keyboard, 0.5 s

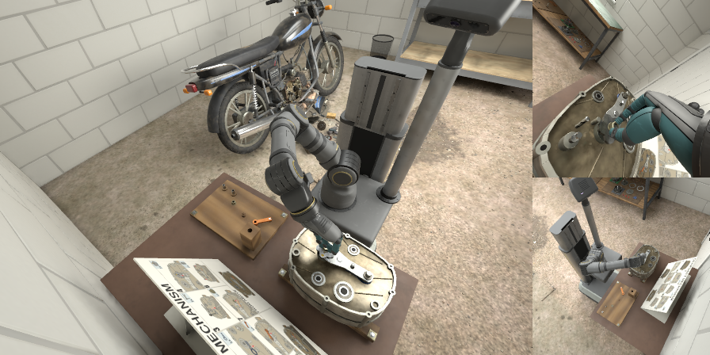R 112 559 287, 4 100 -3, 77 -5 -64, 2, tips 12 29 104, 13 50 106, 5 37 62. Base. Camera 695, -4 73 68, 100 6 0

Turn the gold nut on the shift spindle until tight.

> d1 e52 x1 thumb 1 4 -2 index 1 -4 -2 middle 0 0 -3
